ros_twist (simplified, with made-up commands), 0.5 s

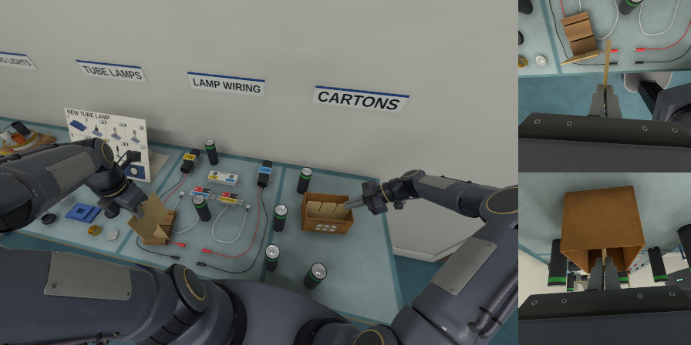R 520 -200 130, -11 70 -70, -99 -15 0, 2. L 235 419 288, 0 1 -100, -11 -99 -1, 2. Base. Camera 47 20 800, 62 16 -76, 25 -97 0

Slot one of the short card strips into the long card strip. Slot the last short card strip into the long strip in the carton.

right_twist: {linear: {x: 0.000, y: 0.000, z: 0.000}, angular: {x: 0.00, y: 0.00, z: 0.00}}
right_gripper: {position: 0.003}
left_twist: {linear: {x: 0.101, y: -0.209, z: -0.002}, angular: {x: 0.00, y: 0.00, z: 0.00}}
left_gripper: {position: 0.003}
cmd_vel: {linear: {x: 0.000, y: 0.000}, angular: {z: 0.000}}
